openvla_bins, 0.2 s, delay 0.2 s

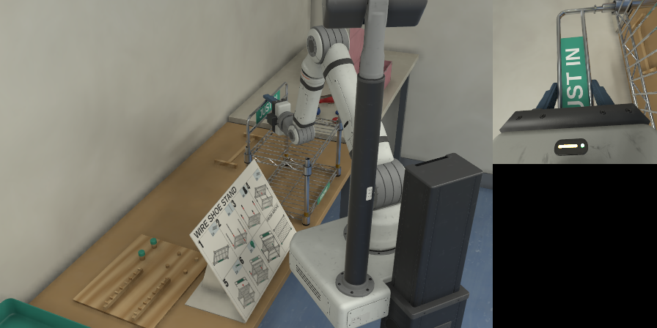R 72 -199 2028, -46 -44 77, 3 86 51, 63. Base. Camera 1196, -3 -86 -51

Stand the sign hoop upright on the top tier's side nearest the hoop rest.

128 129 129 128 128 128 124 128 128 128
